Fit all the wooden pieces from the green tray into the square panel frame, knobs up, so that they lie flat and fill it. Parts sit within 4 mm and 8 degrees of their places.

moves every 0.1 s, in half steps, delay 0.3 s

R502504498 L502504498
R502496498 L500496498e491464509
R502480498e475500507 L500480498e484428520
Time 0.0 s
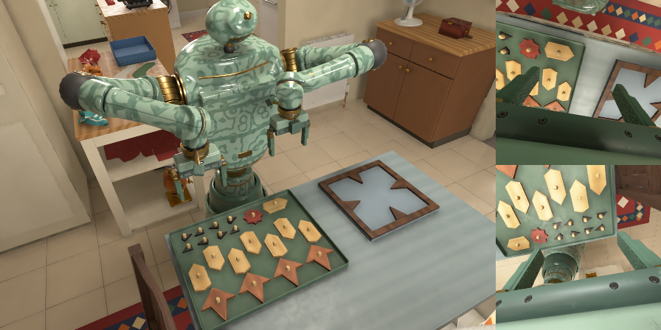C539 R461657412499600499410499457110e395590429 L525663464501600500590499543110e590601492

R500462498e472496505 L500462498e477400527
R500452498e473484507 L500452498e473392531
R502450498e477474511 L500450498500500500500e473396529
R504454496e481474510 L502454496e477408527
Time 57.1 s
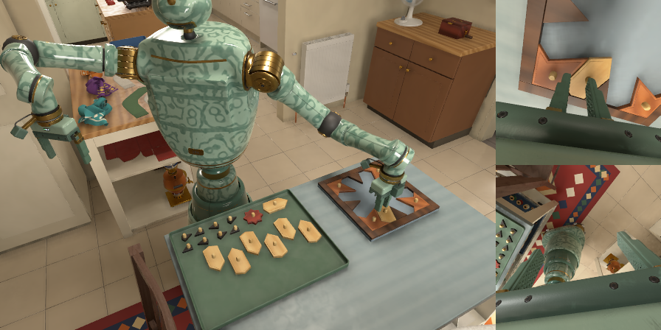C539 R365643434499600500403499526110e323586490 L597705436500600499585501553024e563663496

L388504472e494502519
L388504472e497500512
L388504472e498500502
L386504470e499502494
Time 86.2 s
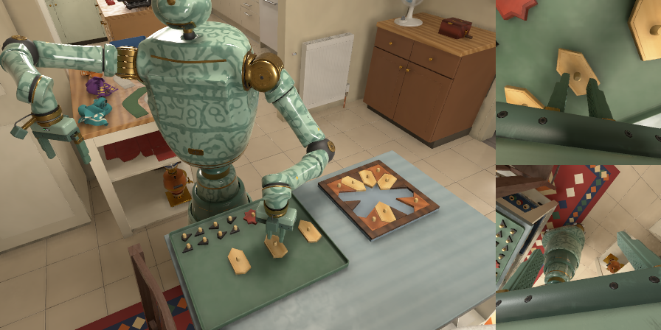C539 R365643434499600500403499526110e323586490 L511708410500600501593500464027e551669464

hold
hold
hold
L500506496
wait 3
L500518496
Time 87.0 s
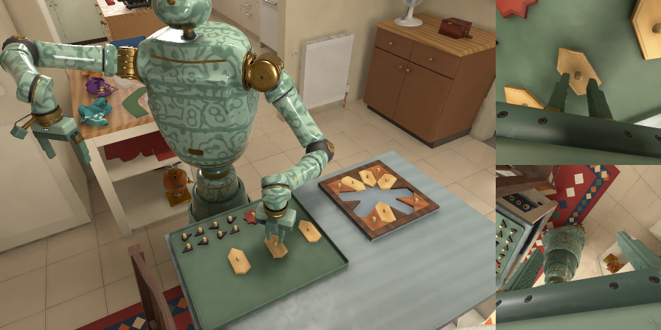C539 R365643434499600500403499526110e323586490 L511709409500600501593500463027e550670464

L500532496500498500500
L500532498
L500524498
hold
L500508496
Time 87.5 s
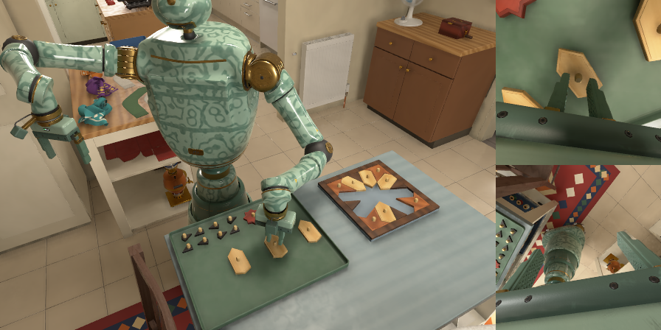C539 R365643434499600500403499526110e323586490 L511711409500600501593500464027e549671465

hold
L500504496500500500473
hold
hold
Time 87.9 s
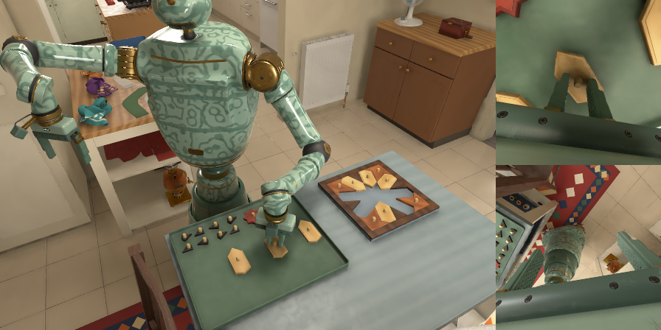C539 R365643434499600500403499526110e323586490 L511714410500600501593500464027e548672467

hold
L500494498
L500474498e525484505
L512458501500498500500e541472508
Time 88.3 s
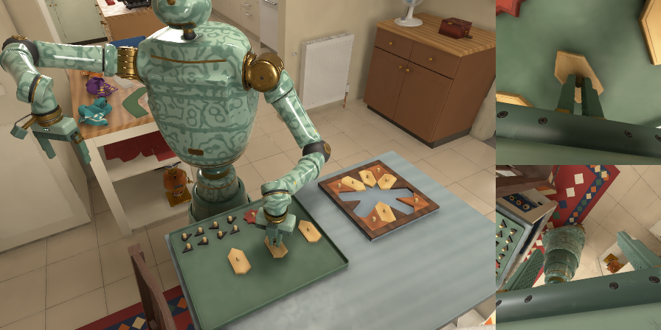C539 R365643434499600500403499526110e323586490 L511714409500600501593500464011e548672467

L536452512500496500500e562458519
L565462525502488500500e577452544
L586480535502478500500e576456572
L599496539502470500500e567462593
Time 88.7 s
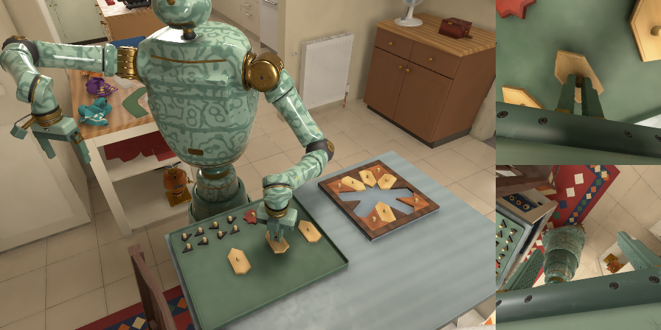C539 R364643434499600500403499526110e323586490 L512707410500600500594500465011e550670465

L603502543502468500500e552470605
L605502543502468498500e536478607
L605502543500468498500
L605504543500468498500
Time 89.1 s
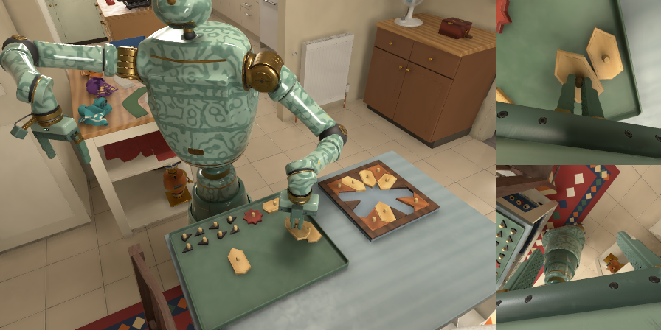C539 R365643434499600500403499526110e323586490 L530703418499600501598501481011e562663475

L605504543502468498500e501494597
L606504545502468498500e491498587
L606506545502466498500e487498580
L604506545502468498500e486498570
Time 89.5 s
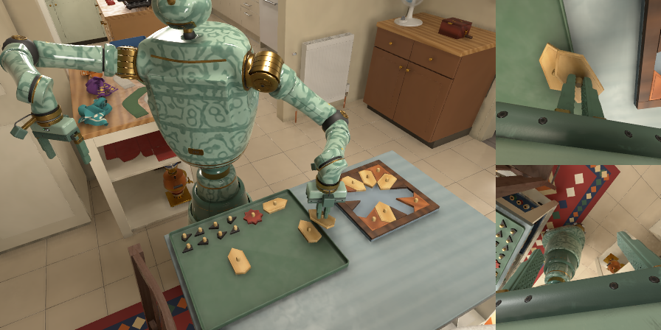C539 R365643434499600500403499526110e323586490 L551703428498600500600502503011e567659493

L604504545502468498500e484498560
L604504545502468498500e486500552
L604504545502468498500e489498543
L604506545502468498500e492498533
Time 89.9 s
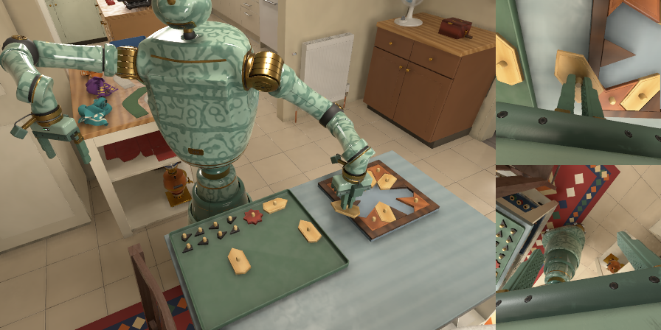C539 R365643434499600500403499526110e323586490 L573703437498600500597502525011e566659504

L604504545500466498500e495496525
L604504547500466498500e498496518
L604504547500468498500e503494510
L600506545502468498500e506492499
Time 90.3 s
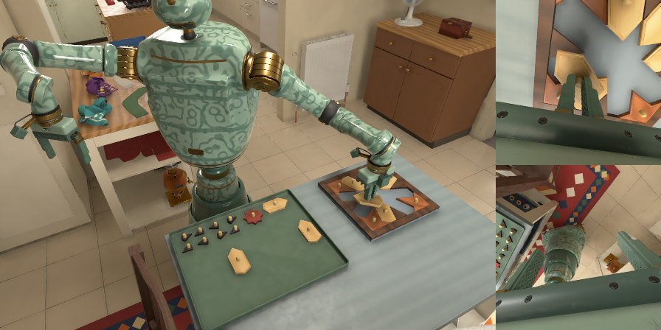C539 R365643434499600500403499526110e323586490 L594703446498600500588502547011e565658509

L593506540502470498500
L578512536502476498500
L557520526500484498500
L534520514
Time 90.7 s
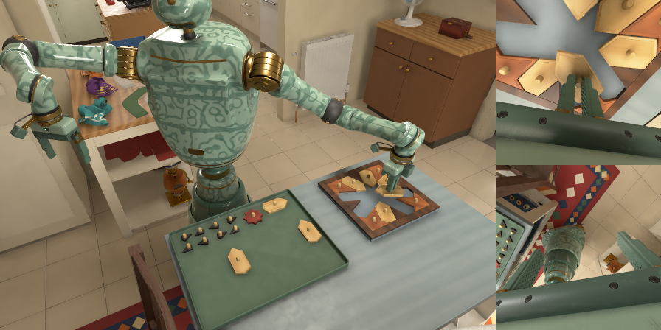C539 R365643434499600500403499526110e323586490 L615703456498600499575502566011e567657508

L515512506
hold
hold
hold
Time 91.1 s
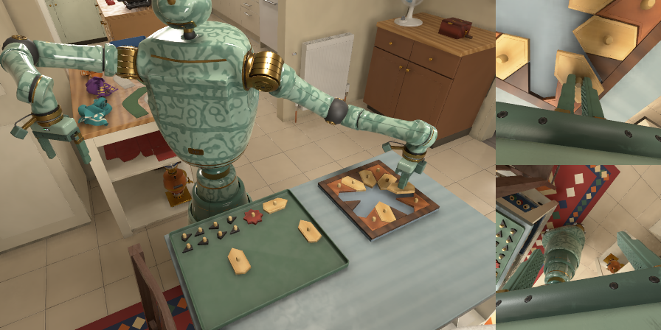C539 R365643434499600500403499526110e323586490 L625705460499600499569502573011e569655504

L500514496
L500524496
L498526496
L498524498
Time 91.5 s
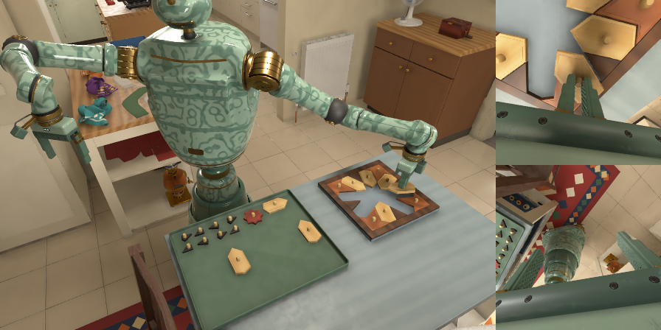C539 R365643434499600500403499526110e323586490 L625706461499600499569501572011e569655504

L500520498
L500518498
L500512498
L500508498
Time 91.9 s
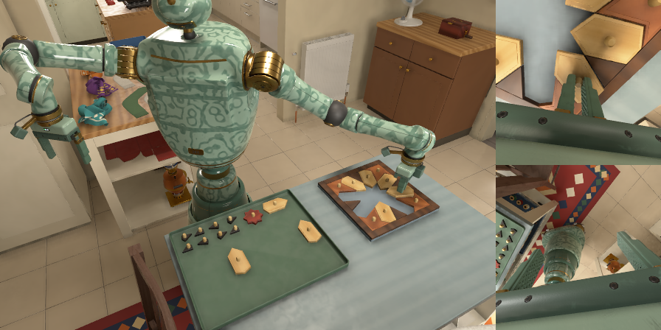C539 R365643434499600500403499526110e323586490 L625711460499600499569501573011e568656503

hold
L500504498
hold
hold
L500504496500500500513
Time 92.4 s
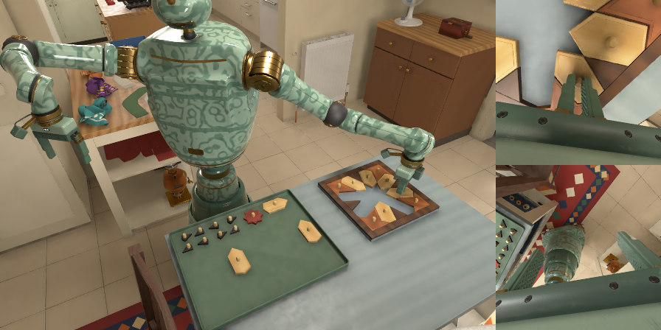C539 R364643434499600500403499526110e323586490 L626712460499600499569501573011e568657503

hold
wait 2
L498492498
L496472496
L476464486
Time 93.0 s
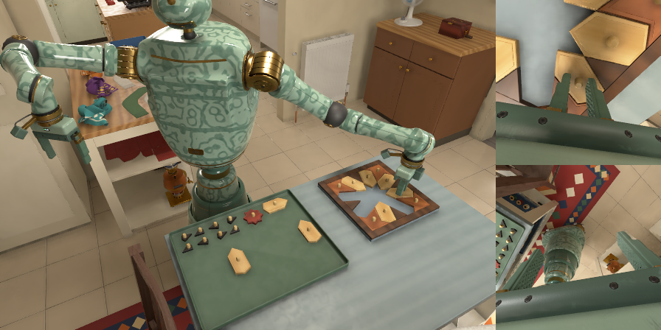C539 R365643434499600500403499526110e323586490 L626713460499600499569501573024e568657502

L447470472
L417482461502500500503
L400494455e476520535
L394502451e475520529
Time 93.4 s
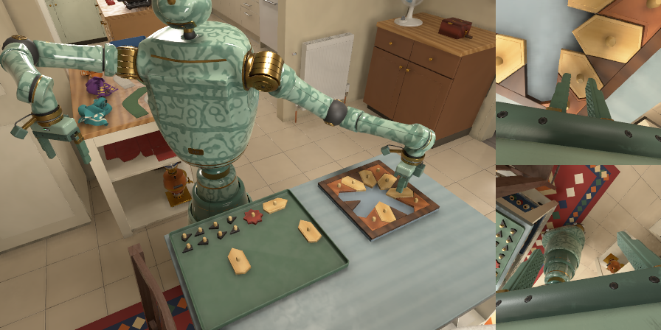C539 R365643434499600500403499526110e323586490 L624708459499600499569501573024e568656504

L392506449
L392504448
L392504448
L392504448e493506507
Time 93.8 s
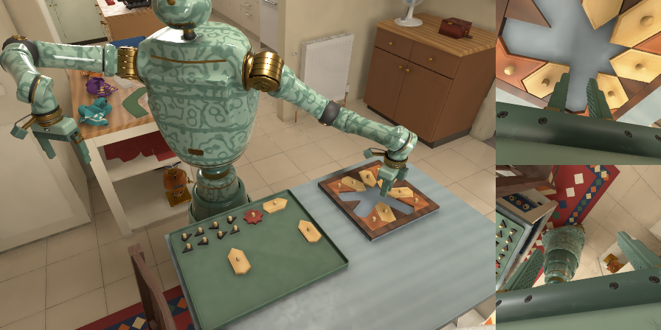C539 R365643434499600500403499526110e323586490 L605705451500600500569500573027e565659509

L392504448
L392504448
L392504448e502502486
L390504448
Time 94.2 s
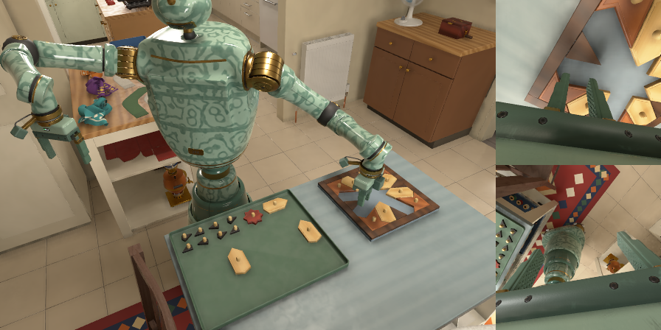C539 R365643434499600500403499526110e323586490 L583705442501600500569499572027e564660508

L389504446
L389504446498502504500e504502459
L389504446e497508452
L387504446e492508445
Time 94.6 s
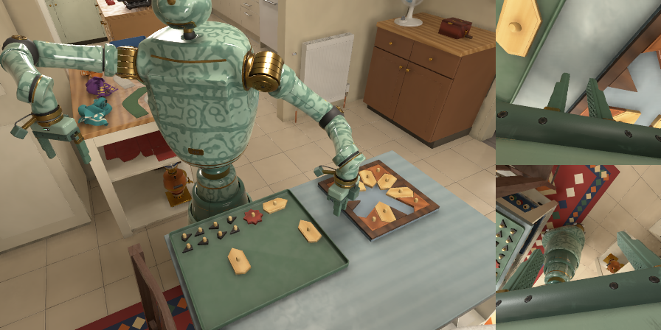C539 R365643434499600500403499526110e323586490 L562705432501600501569499573027e566660500

L387504446e487508437
L388504448e479512434
L390504448e469516433
L390502448e459518434
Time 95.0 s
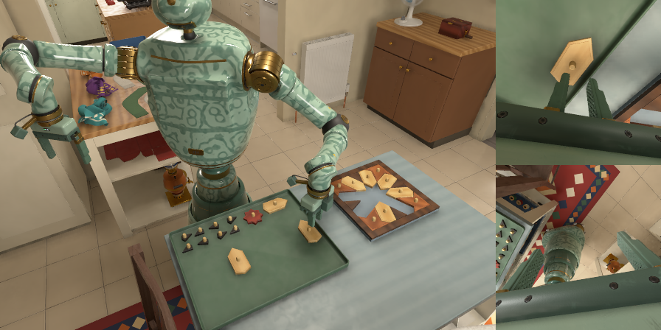C539 R365643434499600500403499526110e323586490 L540705422500600500569499572027e566661485

L390502448e449520435
L390504450e441520440
L390504448e435518443
L394504449e432514447
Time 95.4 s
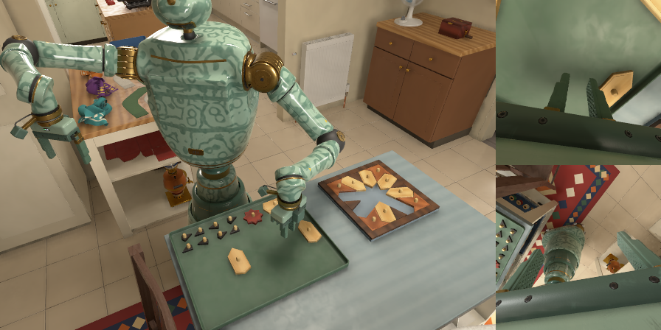C539 R365643434499600500403499526110e323586490 L518705412500600500569499572027e558664467

L398506451e430510453
L415514457e438510469
L438526469
L464528480
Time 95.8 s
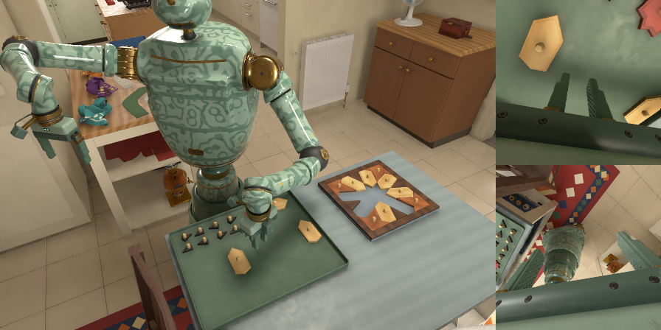C539 R365643434499600500403499526110e323586490 L496705402500600501569499572027e541669452

L485518488
L495508492
hold
hold
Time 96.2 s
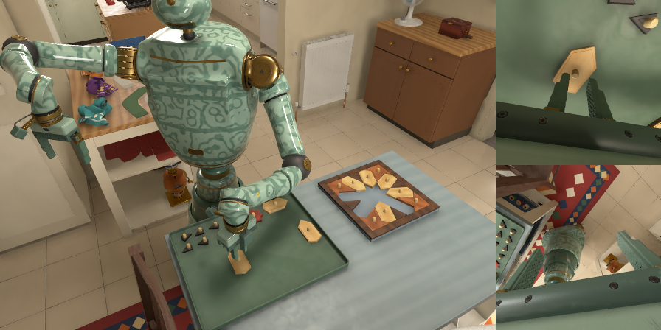C539 R364643434499600500403499526110e323586490 L483708397500600501569500572027e528671447

L499520494
L499532494
L498534496
L498526496
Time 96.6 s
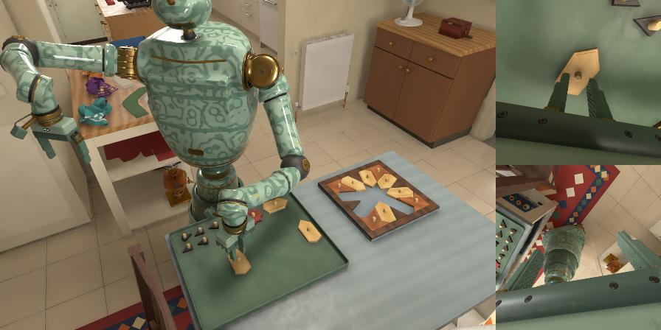C539 R364643434499600500403499526110e323586490 L482709396500600500569500572027e528671447

hold
hold
hold
L500506496500502500473
